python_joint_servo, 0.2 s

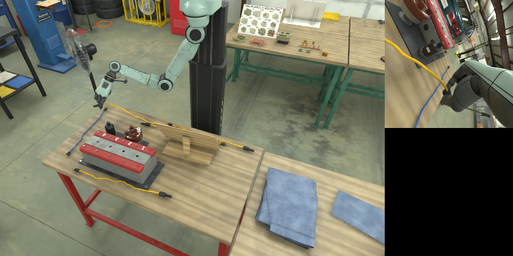R joints 70 25 90 40 -84 -86, 419 -546 142, 20 -42 -89, 96 26 9, 7, tips 19 38 148, 23 74 150, 8 54 76, -13 51 68. Torso joints 699. Base. Camera 1439 591 1186, -67 -31 -67, -41 91 -2
arm.servo_j([1.226, 0.432, 1.575, 0.691, -1.470, -1.503])
arm.gripper.move(0.007)
arm.move_thumb(0.019, 0.038, 0.148)
arm.move_index(0.023, 0.074, 0.150)
arm.move_middle(0.008, 0.054, 0.076)
arm.move_ring(-0.013, 0.051, 0.068)
torso.move(0.699)
base.move(0.000, 0.000, 0.000)

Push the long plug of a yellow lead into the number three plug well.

arm.servo_j([1.177, 0.559, 1.538, 0.691, -1.603, -1.293])
arm.gripper.move(0.000)
arm.move_thumb(0.025, 0.071, 0.134)
arm.move_index(0.027, 0.041, 0.135)
